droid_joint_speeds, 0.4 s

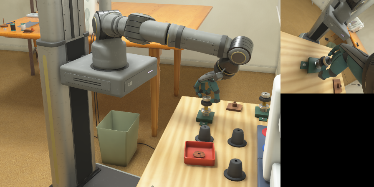R joints 41 80 72 54 131 -112 37, 486 -86 64, 1 1 -100, -91 41 0, 25, tips 13 14 91, 13 65 92, 5 37 62. Torso joints 488. Base. Camera 842 -1146 544, -45 80 -38, 87 49 0

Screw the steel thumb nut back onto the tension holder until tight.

[-0.22, -0.62, -0.69, 0.73, -0.22, 0.41, -1.62, 0.70, 0.000, 0.000, 0.000, 0.000, 0.000, 0.000, 0.000, 0.000, 0.000, 0.000, 0.000, 0.000, 0.000]
